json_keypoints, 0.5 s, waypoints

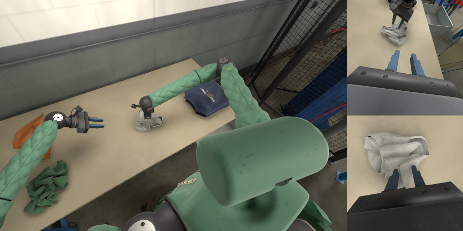R 706 -77 883, 25 -12 -96, 87 -41 28, 35. L 697 218 1025, -17 -81 -57, -98 21 -2, 30. Base. Camera 113 201 1828, 43 -38 -82, -56 -83 9
{"right": {"points": [675.9, -62.9, 998.3, 682.0, -65.7, 875.4, 729.8, -88.1, 890.5]}, "left": {"points": [717.2, 314.9, 1092.9, 672.9, 223.6, 1024.2, 721.9, 212.9, 1025.0]}, "base": [0.0, 0.0, 0.000]}

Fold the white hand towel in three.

{"right": {"points": [676.3, -63.4, 969.9, 682.5, -66.3, 847.0, 730.3, -88.7, 862.2]}, "left": {"points": [717.5, 314.2, 1093.0, 673.2, 222.9, 1024.3, 722.1, 212.2, 1025.2]}}
